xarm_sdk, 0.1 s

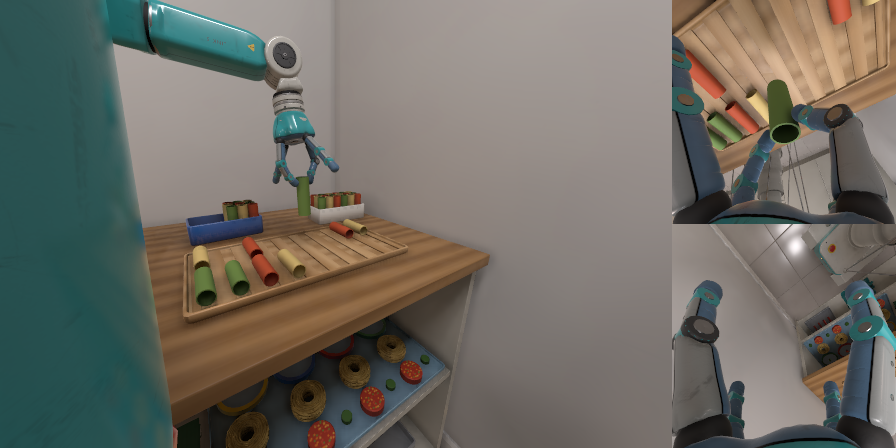R 450 -178 347, 0 0 -100, 0 100 0, 126, tips 0 -73 123, 72 0 123, 0 72 123, -72 0 123. L 383 479 169, 5 -18 -98, 99 16 2, 24, tips 0 19 123, 94 0 111, 0 -18 123, -94 0 111. Base. Head 50 17. Camera 137 72 219, 61 74 -30, 77 -64 0
right.set_servo_cartesian([450.3, -178.0, 347.0, -180.0, -0.1, -180.0])
right.set_gripper_position(850)
right.move_thumb(0.0, -72.6, 123.2)
right.move_index(72.4, 0.0, 123.3)
right.move_middle(0.0, 72.4, 123.3)
right.move_ring(-72.4, 0.0, 123.3)
left.set_servo_cartesian([382.8, 479.5, 169.0, 178.8, 10.8, 99.2])
left.set_gripper_position(159)
left.move_thumb(0.0, 18.7, 123.0)
left.move_index(93.5, 0.0, 110.9)
left.move_middle(0.0, -18.3, 123.3)
left.move_ring(-93.6, 0.0, 110.9)
base.move(0.0, 0.0, 0.0)
head.move(50.4, 17.2)

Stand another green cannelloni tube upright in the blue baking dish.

right.set_servo_cartesian([450.6, -178.0, 346.9, -180.0, 0.0, -180.0])
right.move_thumb(0.0, -72.5, 123.2)
right.move_index(72.3, 0.0, 123.3)
right.move_middle(0.0, 72.3, 123.3)
left.set_servo_cartesian([358.7, 529.0, 169.7, 179.0, 11.5, 113.7])
left.set_gripper_position(139)
left.move_thumb(0.0, 17.5, 122.6)
left.move_middle(0.0, -15.8, 123.5)
left.move_ring(-93.7, 0.0, 110.7)
head.move(50.3, 17.1)
